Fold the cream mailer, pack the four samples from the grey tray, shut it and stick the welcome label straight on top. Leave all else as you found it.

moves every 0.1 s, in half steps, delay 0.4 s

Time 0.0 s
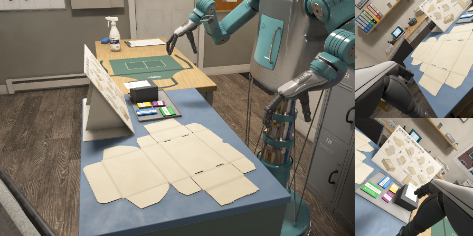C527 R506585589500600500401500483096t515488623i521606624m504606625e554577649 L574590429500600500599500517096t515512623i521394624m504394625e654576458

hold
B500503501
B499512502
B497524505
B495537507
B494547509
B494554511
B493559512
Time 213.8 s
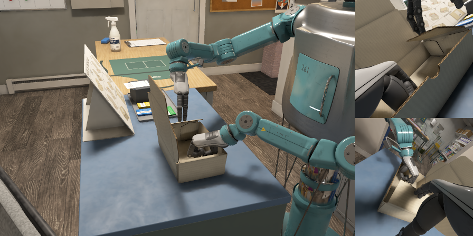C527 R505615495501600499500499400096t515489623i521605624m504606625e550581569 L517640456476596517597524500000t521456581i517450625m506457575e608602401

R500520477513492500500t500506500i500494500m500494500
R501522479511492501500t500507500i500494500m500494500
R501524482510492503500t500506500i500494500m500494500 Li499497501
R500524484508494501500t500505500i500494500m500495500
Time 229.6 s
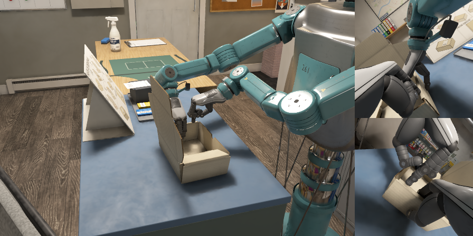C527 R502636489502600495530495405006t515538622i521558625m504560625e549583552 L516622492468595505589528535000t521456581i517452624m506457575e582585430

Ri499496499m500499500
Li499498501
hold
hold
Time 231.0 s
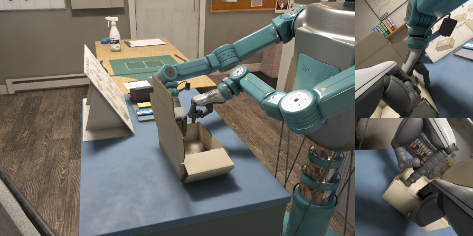C527 R502636489502600495530495405010t515535623i521559626m504560624e549583552 L516622492468595505589528535000t521456581i517452625m506457575e582585430

hold
Rm500501500
Li500499500
hold
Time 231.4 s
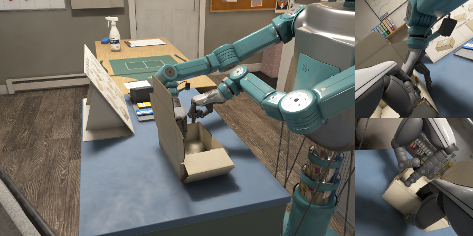C527 R502636489502600495530495405025t515528624i521568626m504568625e549583552 L516622492468595505589528535000t521456581i517452625m506457575e582585430

Li499499501
Li500500501
hold
Li499500500
Li499499500
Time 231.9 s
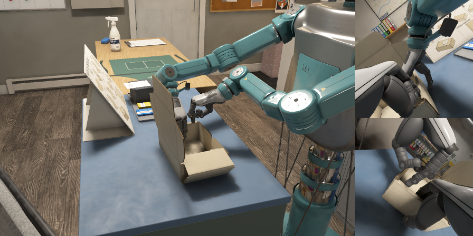C527 R502636489502600495530495405030t514525625i521570626m504569625e549583552 L516622492468595505589528535000t521456581i517451624m506457575e582585430

hold
hold
L502526496
L502516496i499499501
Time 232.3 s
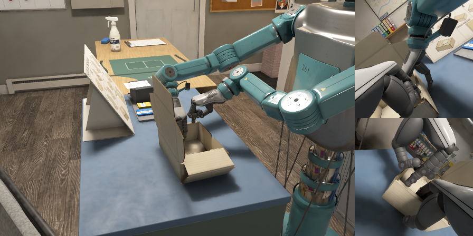C527 R502636489502600495530495405030t514525625i521570626m504569625e549583552 L516622492468595505589528535000t521456581i517453624m506457575e582585430

L500502497
L500488497i499498501e490484497
L500474497e483468495
L500462500i500501500e483464495
L500472500e489476499
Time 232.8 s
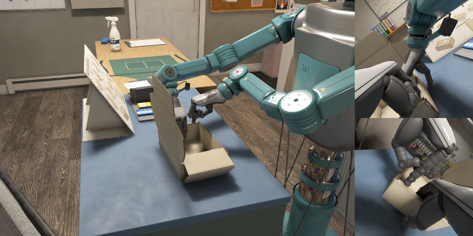C527 R502636489502600495530495405030t514525625i521570626m504569625e549583552 L516622492469595505590528535000t521456581i517452624m506457575e582585430

L500488500
L500498500
hold
hold
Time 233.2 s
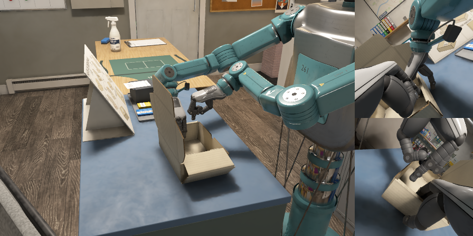C527 R502636489502600495530495405030t514525625i521570626m504569625e549583552 L516617491470595504590526535000t521456581i517452625m506457575e579579429

R500500500t501505500i500496500m500496500 L513488464
R500498500t501506500i500494500m500495500 L526476426500498500500
R500496497t500506500i500494500m500495500 L532470406
Rt500505500i500494500m500495500 L531470407e522488409
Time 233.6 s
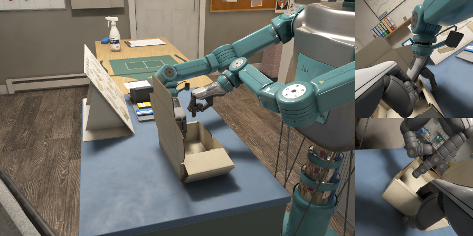C527 R502636489502600495530495405030t514525625i521570626m504569625e549583552 L516616491471596504590526535000t521456581i517452625m506457575e578579429

Rt500505500i500494500m500495500 L531472407500498500500e526484408
Rt500505500i500494500m500495500 L530476405500498503500e535486409
Rt500505500i500494500m500495500 L530482402501498507500e546490410
Rt500505500i500493500m500494500 L528484404502498509500e556490410
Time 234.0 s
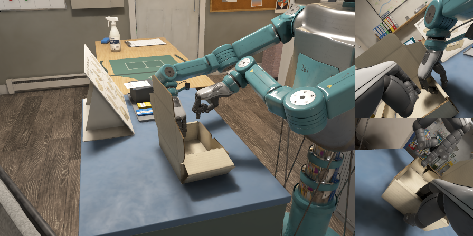C527 R502636489502600495530495405020t515530625i521564626m504565625e549583552 L520612479470595504590526535000t521456581i517452625m506457575e581579417

Rt500502499i500497499m500499499 L528488404502498509500e566490412
Rt501509497i499494497m500498498 L527488402501498512500e573488414
Rt502517493i499490495m500496497 L523490400503498513500e580486421
Rt502522491i499486494m500494497 L516492401506496513500e588484425
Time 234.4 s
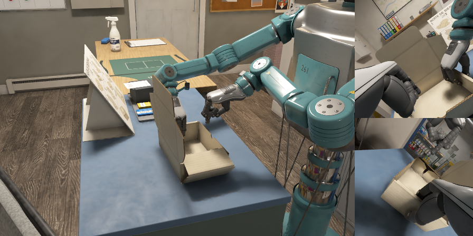C527 R502635489502600495530495405008t515535625i521557626m504559626e549583552 L527606457467594504588530537000t521456581i517452625m506457575e591575393

L507496400508496517500e593482434
Rt502520492m501494497 L499500399511496520500e595482443
L492500399512496521500e591484454
L488502405512494521500e578484466
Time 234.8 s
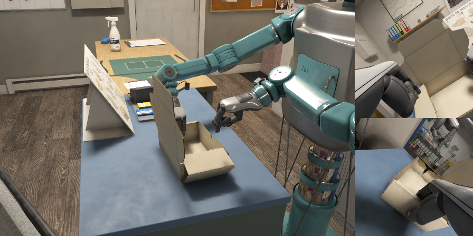C527 R502636489502600495530495405005t515537624i521556625m504558625e548583552 L531604440460591505585535538000t521456581i517452625m506457575e603573380

L493502439508496514500
L497500477
L499500498500500503500
hold
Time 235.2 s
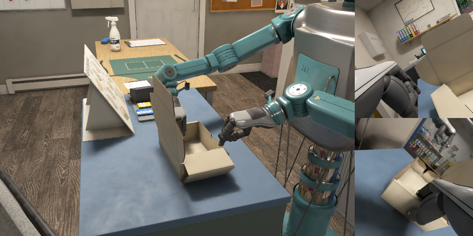C527 R502636489502600495530495405004t515537624i522556625m505557625e549583552 L531603419448585510579543543000t521456581i517452625m506457575e622570368

L500502500500500500500
hold
L500500500
Lt500500502i500497501
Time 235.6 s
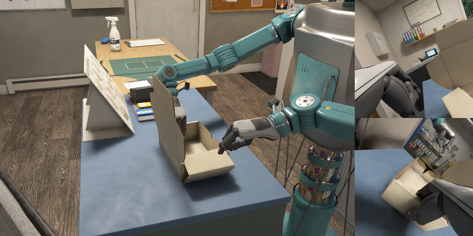C527 R502636489502600495530495405004t515537624i522556625m505557625e549583552 L529603411442581512575547546000t521456581i517452625m506457575e628568365

Lt499502517i499483504m500499511
Lt497519538i500464504m499488532
Lt496542540i502454500m498459546
Lt496552524i504460496m499446538
Lt498536506i502477495m499457516
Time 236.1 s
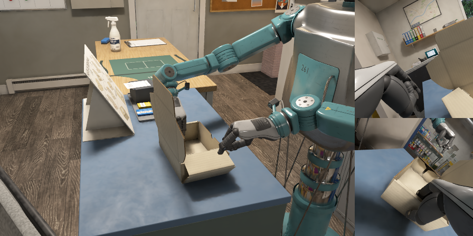C527 R502636489502600495530495405004t515537624i522556625m505557625e549583552 L530603411442581512575547546000t521456582i517450625m506457575e628568365

Lt499518498i503489497m500476501
Lt499507498m500487499
hold
hold
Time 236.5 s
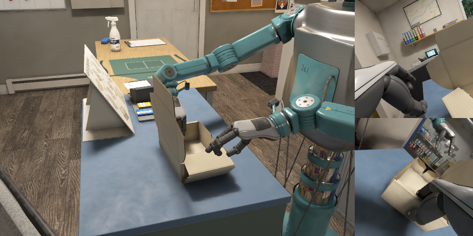C527 R502636489502600495530495405004t515537624i522556625m505557625e549583552 L530603411442581512575547546065t516493626i519405627m504421623e628568365

L498530504t500493501i500506501m500509500
L497560510497500500500t500489501i500512501m500512500
L497578512t500488501i500512501m500512500
L497580512t500488500i500512500m500512500
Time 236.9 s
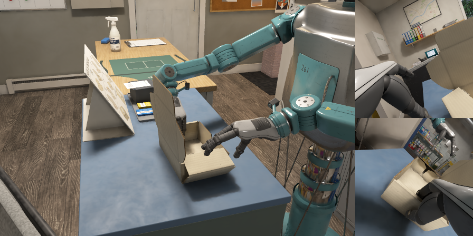C527 R502636489502600495530495405004t515537624i522556625m505557625e549583552 L530603411442581512575547546096t515511623i521394624m504395625e628568365

L496582511t500488500i500512500m500512500e491538520
L496576511t500498500i500501500m500501500e491534520
L498550507t500491500i500505500m500503500e493522513
Lt500496500m500504500
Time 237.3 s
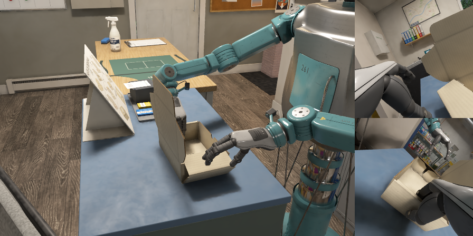C527 R502636489502600495530495405004t515537624i522556625m505557625e549583552 L529613413442581511576547545081t515501624i521406625m504405625e627574367

Li500504500m500505500
Lt500497500i500502500m500502500
Lt501488499i500507499m500504499
L499500506t500498500i500502500m500502500
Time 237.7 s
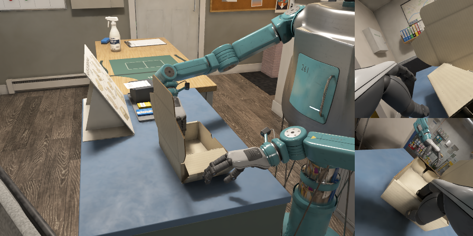C527 R502636489502600495530495405004t515537624i522556625m505557625e549583552 L528627415442581511575547545065t515492625i521413626m504413625e625581371

Rt503520492i498486494m500494498 L494500515t500503500i500499500m499500500
L491500525m500498500
L490500526t500504500i500498500
L491500525
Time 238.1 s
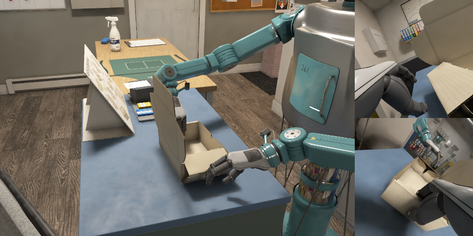C527 R502636489502600495530495405004t515537624i522556625m505557625e549583552 L528627415442581511575547545051t515485624i521420625m504418625e625581371

L491500525
L491496525496500498500
L490490526489500496500
L490486526485500494500
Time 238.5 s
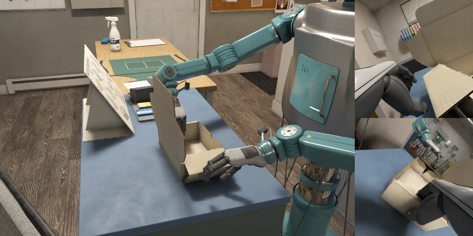C527 R502636489502600495530495405004t515537624i521556625m505557625e549583552 L527627419442581511575547545054t515487624i521419625m504418625e623583373

L491486525482500494500
L491486525482500494500
L490488526482500494500e461496521
L488490527482500494500
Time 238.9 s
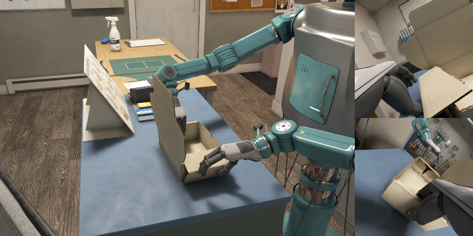C527 R502636489502600495530495405004t515537624i521556625m505557625e549583552 L525626424444582507576548543055t515488624i521418625m504418625e617585377

L490492529482500494500
L492494522486500496500
hold
L500500503t501500500
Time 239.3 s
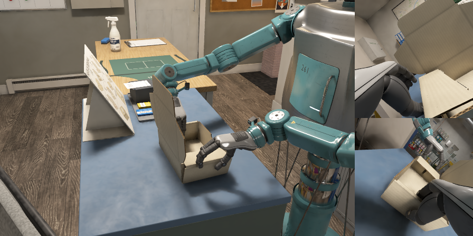C527 R502636489502600495530495405004t515537624i521556625m505557625e549583552 L523624429447585498578549538055t515488624i521418625m504418625e611585380

hold
hold
L500500500t502500500
hold
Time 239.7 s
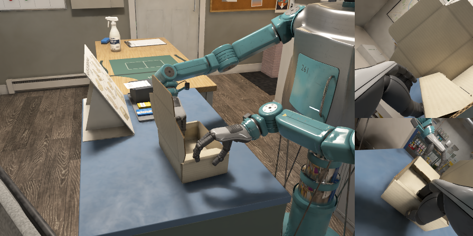C527 R502636489502600495530495405004t515537624i521556625m505557625e549583552 L522623432450586490580550533056t514488624i521418625m504418625e606585384

L500500500499506498500
L500500503499520498500
L500500503498532501500
L500500503498536501500
L499500506498536501500
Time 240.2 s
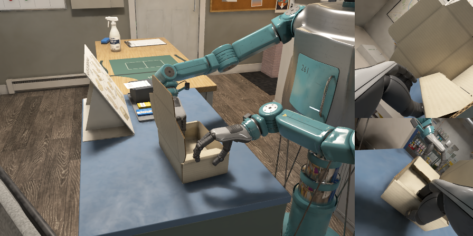C527 R502636489502600495530495405004t515537624i521556625m505557625e549583552 L522623432450586490580550533056t515488624i521418625m504418625e606585384

L499498506498536501500e516470472
L500500503498536501500
L500500503500536500500
L499500506500536500500t501499500
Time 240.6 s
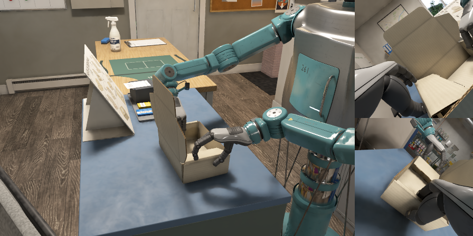C527 R502636489502600495530495405004t515537624i521556625m505557625e549583552 L522623434449586501585551511056t515489624i521418625m504418625e611580378

L498498504498536501500
L498500504498536501500
L498500504498536501500
L498500504500536500500
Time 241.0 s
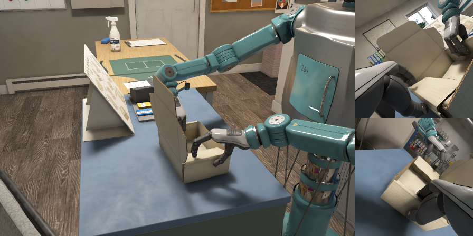C527 R502636489502600495530495405004t515537624i521556625m505557625e548583552 L522623435450586513585552488056t515489624i521418625m504418625e614575373

L498500504499536498500
L498500504497536500500
L498500507498536501500
L498500507498536501500t501498500
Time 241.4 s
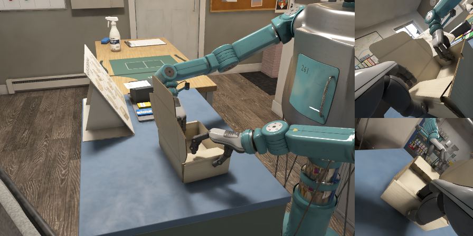C527 R502636489502600495530495405004t515537624i521556625m505557625e548583552 L521623437454585524578552465056t515489624i521418625m504418625e614571371

L498500507498536501500
L497498505498536501500
L497500505499536498500
L497500505497536500500
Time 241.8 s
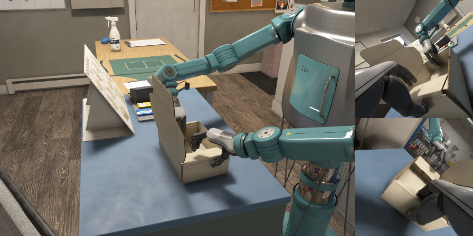C527 R502636489502600495530495405004t515537624i521556625m505557625e548583552 L521623438460586533568551448056t515489624i521418625m504418625e611567371

L496500508498536501500t500498500
L496500508493528498500
L496502508484514490500
L496504508477504487500
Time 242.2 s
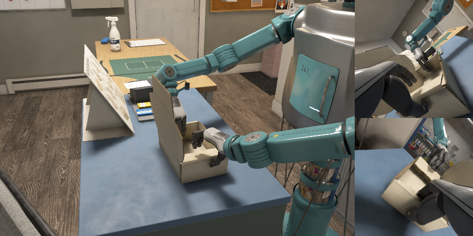C527 R502636489502600495530495405004t515537624i521556625m505557625e548583552 L521623439470586541552551431056t516489624i521418625m504418625e606564374

L496506508474500487500
L496506508473500485500
L495506507473500485500t499497500
L497508505474500487500e466458532
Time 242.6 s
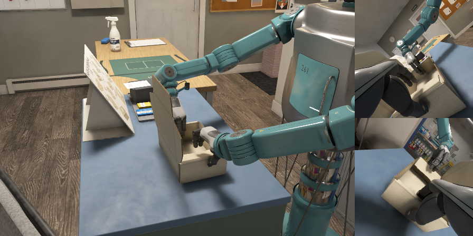C527 R502636489502600495530495405004t515537624i521556625m505557625e548583552 L521623440480590538542543420056t516489624i521418625m504418625e598561379

L497508505474500487500
L498508507474500487500
L497506505473500485500
L497508505476500486500e470470546
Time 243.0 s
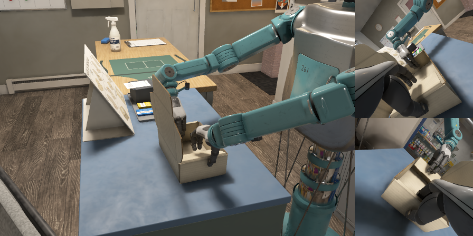C527 R502636489502600495530495405004t515537624i521556625m505557625e548583552 L520625441490598518545521413055t515488624i521418625m504418625e590548385

L498508504477500487500t500499500e474484541
L498508504479500489500e480488536
L498506504480500491500e479490537
L500504503487500493500t501500501
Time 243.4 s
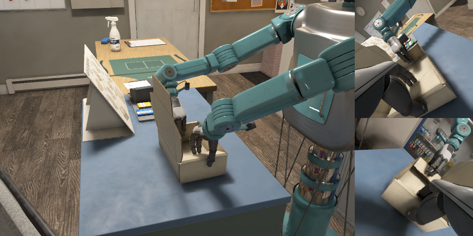C527 R502636489502600495530495405004t515537624i521556625m505557625e548583552 L520627442500600500546501411055t515487624i521418625m504418625e583540394

L498502501
L500502500497500500500m500501501
Lt501499500
L500500500t500498499i500502500m500501500
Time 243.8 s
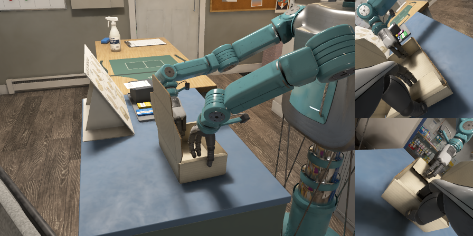C527 R502636489502600495530495405004t515537624i521556625m505557625e549583552 L520628442506599488546486412055t514488624i521418625m504418625e580539400

L502502499t500492499i500506500m500502499
L507510489502502499500t501482498i499512499m500505499
L514520482503504500500t502473494i499517497m500509498e512524473
L511522481504504502500t502476494i500514497m500509498e515532468
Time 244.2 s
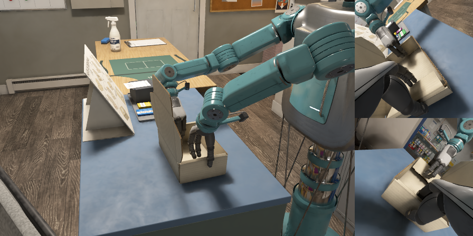C527 R502636489502600495530495405004t515537624i521556625m505557625e549583552 L520628442507599486546484413055t515488625i521419625m504418626e579538402

L506518488505504503500t502477493i500517496m500512498e513530474
L501514494507504502500i500514496m500510499e511530481
L500512497507504502500t501484496i500512497m500509499e510526484
L502510499507504502500t501485496i500509498m500507500e509524485
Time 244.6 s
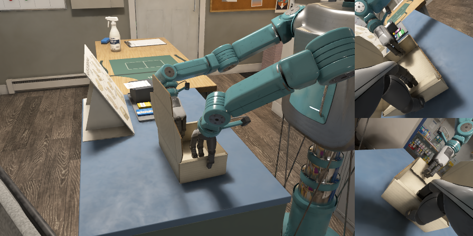C527 R502636489502600495530495405004t515537624i521556625m505557625e549583552 L522631439506599487544485412029t516472622i520432624m504425624e580540399

L500508497505504503500t501485495i500508498m500506499
L502512496505504503500t501483494i499510497m500506499
L501514494507504502500t501482494i499512496m500505499
L502514493507502502500m500505499
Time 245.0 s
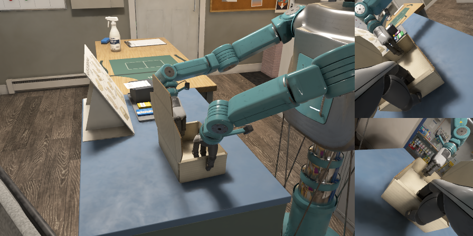C527 R502636489502600495530495405004t515537624i521555625m505556625e549583552 L522633437504600491542490410007t516462621i521443622m504437622e583546395

L502516493504502502500t501482493i499514495m500506498
L501516492503502500500t501481493i499515495m500507498
L501518492503502500500m500508497
L498522491504502502500
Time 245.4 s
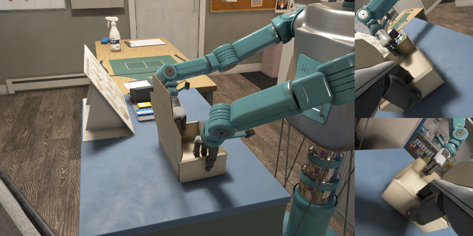C527 R502635489502600495530495405004t515537624i521555625m505556625e548583552 L522633437501600496540496409004t516461622i521443623m504441623e585549391

L495526491504502502500t502480491i499514494m501507498
L495526491504500502500
L495524491507500502500
L499522493507500502500
